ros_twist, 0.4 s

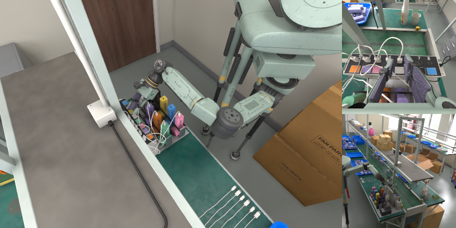R 331 -649 236, 46 -55 -69, -75 -66 3, 25. Base. Camera 831 -431 928, -57 -4 -82, -8 100 0

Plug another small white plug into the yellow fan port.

twist: {linear: {x: 0.044, y: 0.153, z: 0.116}, angular: {x: 0.18, y: 0.15, z: 0.00}}
gripper: {position: 0.016}
cmd_vel: {linear: {x: 0.000, y: 0.000}, angular: {z: 0.000}}
